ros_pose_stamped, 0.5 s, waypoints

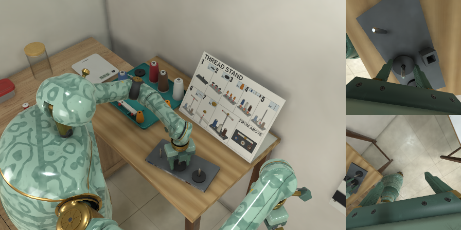R 530 -356 325, 0 0 -100, 0 -100 0, 110. L 446 83 35, 0 0 -100, 100 1 0, 55. Base. Camera 168 -725 1236, 20 65 -73, 96 -29 0
right_pose: {position: {x: 0.5302, y: -0.3557, z: 0.3253}, orientation: {x: -1.000, y: 0.000, z: 0.001, w: 0.000}}
right_gripper: {position: 0.1100}
left_pose: {position: {x: 0.4460, y: 0.0831, z: 0.0346}, orientation: {x: 0.702, y: 0.712, z: 0.000, w: 0.001}}
left_gripper: {position: 0.0548}
base: {forward: 0.0000, left: 0.0000, turn_left: 0.000}

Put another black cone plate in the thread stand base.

right_pose: {position: {x: 0.5300, y: -0.3552, z: 0.3256}, orientation: {x: -1.000, y: 0.000, z: 0.000, w: 0.000}}
left_pose: {position: {x: 0.4458, y: 0.0841, z: 0.0281}, orientation: {x: 0.702, y: 0.712, z: 0.001, w: -0.001}}
left_gripper: {position: 0.0448}
